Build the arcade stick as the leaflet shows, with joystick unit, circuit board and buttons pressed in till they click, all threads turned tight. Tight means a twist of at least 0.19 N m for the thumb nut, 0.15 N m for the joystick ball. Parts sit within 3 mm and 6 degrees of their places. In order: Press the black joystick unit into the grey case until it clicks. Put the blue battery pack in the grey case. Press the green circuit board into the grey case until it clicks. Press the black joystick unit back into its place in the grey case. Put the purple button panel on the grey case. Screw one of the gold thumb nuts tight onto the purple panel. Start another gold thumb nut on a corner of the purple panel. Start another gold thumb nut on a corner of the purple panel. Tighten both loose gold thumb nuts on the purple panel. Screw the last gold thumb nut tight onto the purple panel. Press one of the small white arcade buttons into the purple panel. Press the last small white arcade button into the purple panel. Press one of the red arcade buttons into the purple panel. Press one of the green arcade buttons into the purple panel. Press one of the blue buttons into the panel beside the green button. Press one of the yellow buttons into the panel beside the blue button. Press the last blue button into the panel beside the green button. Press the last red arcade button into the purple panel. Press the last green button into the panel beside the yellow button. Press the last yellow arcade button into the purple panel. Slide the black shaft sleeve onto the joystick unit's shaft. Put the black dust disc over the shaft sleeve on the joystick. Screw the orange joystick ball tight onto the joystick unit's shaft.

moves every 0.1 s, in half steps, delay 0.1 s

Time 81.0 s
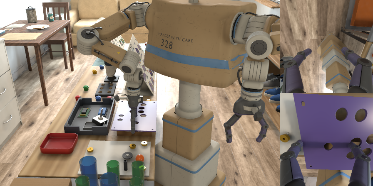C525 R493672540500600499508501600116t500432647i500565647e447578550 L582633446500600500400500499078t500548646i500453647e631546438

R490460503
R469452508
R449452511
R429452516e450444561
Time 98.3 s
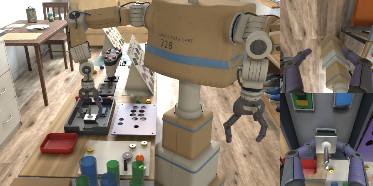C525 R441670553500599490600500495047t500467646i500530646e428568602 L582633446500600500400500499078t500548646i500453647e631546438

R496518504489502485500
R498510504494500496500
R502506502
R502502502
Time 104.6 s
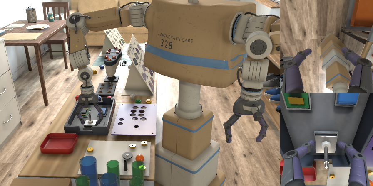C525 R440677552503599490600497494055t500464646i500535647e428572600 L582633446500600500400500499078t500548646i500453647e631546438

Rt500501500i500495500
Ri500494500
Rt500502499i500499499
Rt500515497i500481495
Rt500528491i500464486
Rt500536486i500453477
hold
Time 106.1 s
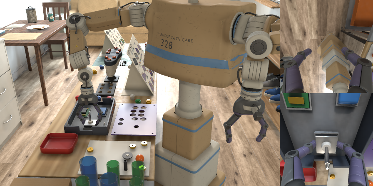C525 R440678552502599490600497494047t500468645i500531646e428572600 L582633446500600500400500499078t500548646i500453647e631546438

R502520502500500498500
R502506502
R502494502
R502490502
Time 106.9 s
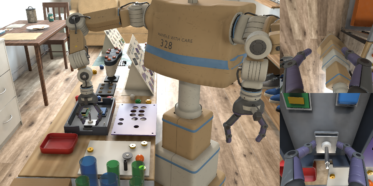C525 R440677553503599490600497494047t500468645i500531646e428572601 L582633446500600500400500499078t500548646i500453647e631546438

hold
R502496500
R502500500
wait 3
Rt500518495i500474492
Rt500499500i500499500
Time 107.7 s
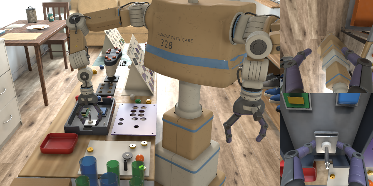C525 R440677552503599490600497494048t500467645i500532646e428572600 L582633446500600500400500499078t500548646i500453647e631546438

Rt500498500i500502500
Rt500496500i500504500
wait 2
Ri500502500
Rt500499501i500502501
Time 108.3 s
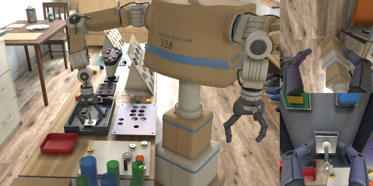C525 R440677552503599490600497494056t500463645i500536646e428572600 L582633446500600500400500499078t500548646i500453647e631546438

R502492502
R502480502t500499501
R500470502i500501500
R500466502
R500472502
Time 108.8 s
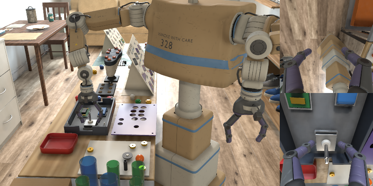C525 R440674552503599490600497494059t500462646i500538647e428571601 L582633446500600500400500499078t500548646i500453647e631546438

hold
hold
hold
R502476502t500488500i500512500
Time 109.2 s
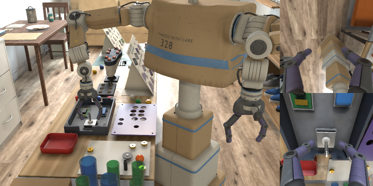C525 R440671552503599490600496494060t500462646i500538647e428569602 L582633446500600500400500499078t500548646i500453647e631546438

R502454502t500476500i500524500e498470504
R502446502t500467500i500534500
R502446500t500477500
R502446500t500489500
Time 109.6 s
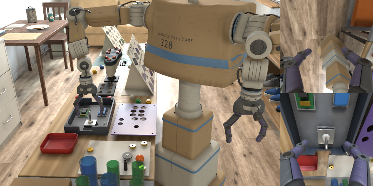C525 R440664553503599490600497494105t500439647i500560648e428564604 L582633446500600500400500499078t500548646i500453647e631546438

R502448500t500495499
R510452501502494500500
R520460499502486500500t500499500
R530478494502476500500
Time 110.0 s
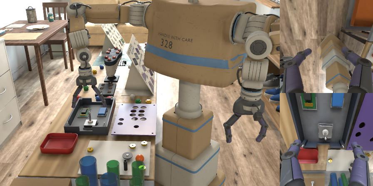C525 R441653552503599490600497496126t500425646i500574647e428560606 L582633446500600500400500499078t500548646i500453647e631546438

R539494490502468500500
R545504491502464500500
R547506491502462500500
R545506491502464502500
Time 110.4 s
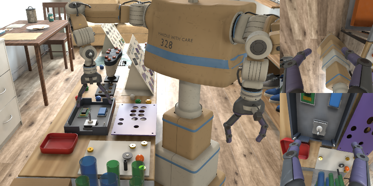C525 R449652550504600492598497520126t500426646i500574647e427559599 L582633446500600500400500499078t500548646i500453647e631546438

R545506491502464502500
R545506491502464500500
R545506491502464500500e503502450
R545508493502464502500e505500446
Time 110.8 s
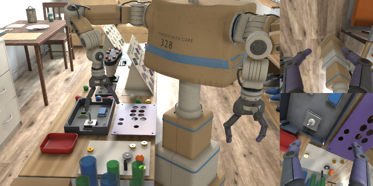C525 R459653548505600495589498545126t500426646i500574647e428560589 L582633446500600500400500499078t500548646i500453647e631546438

R545508493500464502500
R545506491500464502500
R545506491502466502500
R545508491502464502500
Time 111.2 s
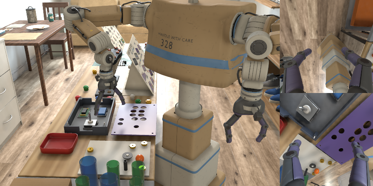C525 R467655546504600497577499564126t500426646i500574647e429561580 L582633446500600500400500499078t500548646i500453647e631546438

R545508491500464502500
R545508493500464502500
R545508493500464502500
R545506493500464502500
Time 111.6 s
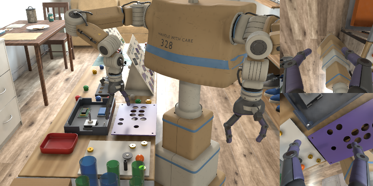C525 R476657544503600499557499582126t500426646i500574647e433563568 L582633446500600500400500499078t500548646i500453647e631546438

R545506493500464502500
R545508493500464502500
R543510492500464502500e533508450
R543514492500464502500
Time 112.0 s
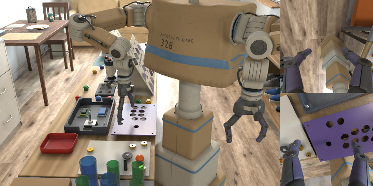C525 R486660541501600500531500595126t500426646i500574647e441566554 L582633446500600500400500499078t500548646i500453647e631546438

R538516494500466502500
R526524498500474502500
R510528501498486500500
R502518502498494500500
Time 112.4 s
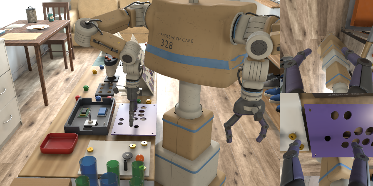C525 R493664540500600501510499600126t500426646i500574647e447571548 L583633446500600500400500499078t500548646i500453647e631546438

hold
hold
hold
hold
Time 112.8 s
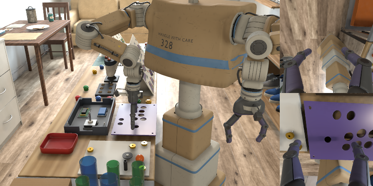C525 R493666540500600500508500600126t500426646i500574647e447571548 L582633446500600500400500499078t500548646i500453647e631546438

R500498504
hold
hold
R500498504
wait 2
R498518504
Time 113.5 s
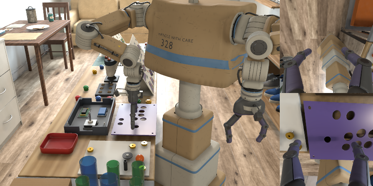C525 R493666540500600500508500600126t500426646i500574647e447572548 L582633446500600500400500499078t500548646i500453647e631546438

R498536504
R498546504
R500542502
R500530502
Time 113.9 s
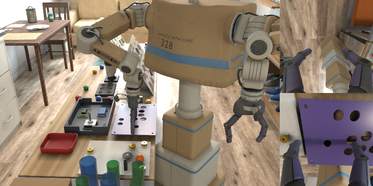C525 R492674540500600500508500600126t500426646i500574647e447577550 L582633446500600500400500499078t500548646i500453647e631546438

R502518502
R500508504
hold
hold
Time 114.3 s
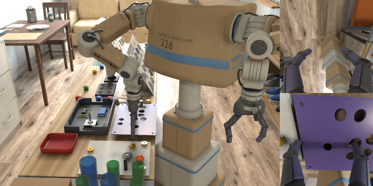C525 R492677540500600500508500600126t500426646i500574647e448581551 L582633446500600500400500499078t500548646i500453647e631546438

hold
Rt500505500i500495500
hold
Rt500503500
Rt500497500i500496500
Ri500496500
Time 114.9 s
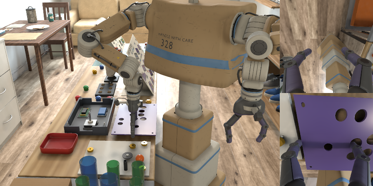C525 R492677540500600500508500600123t500428646i500568647e447581551 L582633446500600500400500499078t500548646i500453647e631546438

Ri500496500
Rt500501500i500499500
Rt500511503i500487503
Rt500524505i500467503
Rt500537504i500446498
R500496502t500539503i500442495
R500494502t500539502i500441494
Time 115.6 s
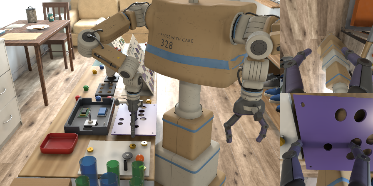C525 R492677540500600500508500600116t500431648i500564648e447581551 L582633446500600500400500499078t500548646i500453647e631546438

R502490502
R502482502
R500476502
R500474504
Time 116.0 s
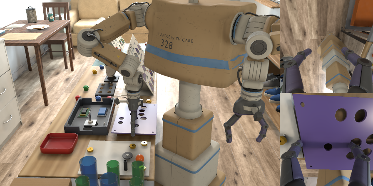C525 R493675540500600499508501600116t500432647i500564647e447580550 L582633446500600500400500499078t500548646i500453647e631546438

R500478504
hold
hold
hold
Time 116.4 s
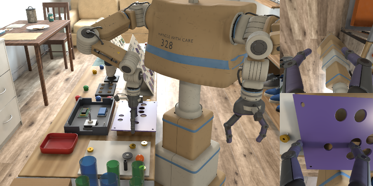C525 R493672540500600499508501600116t500432647i500564647e447577550 L582633446500600500400500499078t500548646i500453647e631546438

R494478504
R488460505504500500500
R469450508
R449452511502498498500e457448544
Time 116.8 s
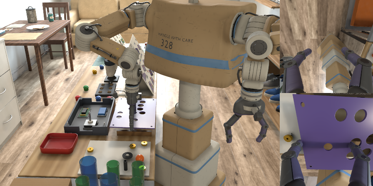C525 R491667540500600500508500600116t500432647i500564648e446574550 L582633446500600500400500499078t500548646i500453647e631546438

R427450516e446444569
R415454519e445444583
R403458520
R399466520502498500500
